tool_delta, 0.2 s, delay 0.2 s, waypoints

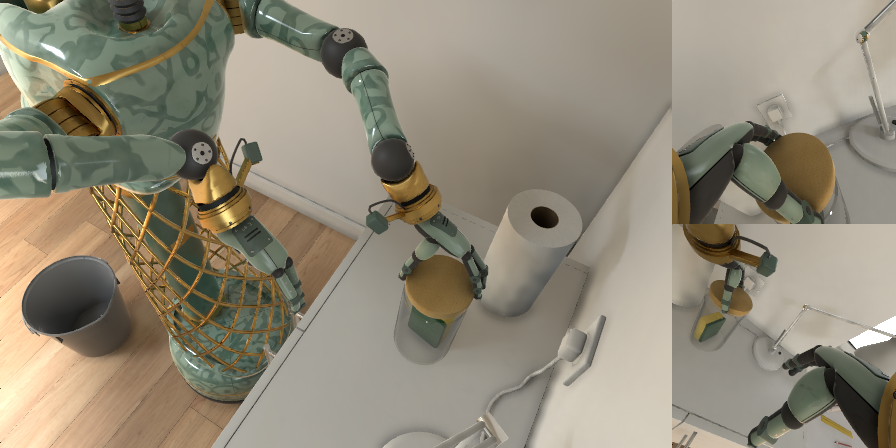R -83 584 332, 0 100 0, 70 0 -71, 80, tips 13 -7 104, 18 86 105, 3 86 105. L 150 649 364, -7 94 -33, -96 2 28, 81, tips 13 14 102, 18 -94 102, 3 -92 105. Camera 848, 0 81 59, 100 0 0

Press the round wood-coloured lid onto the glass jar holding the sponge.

R498501501501500500501i500501500m500500500 L500501501500500499499t498483503i499516504m501511501
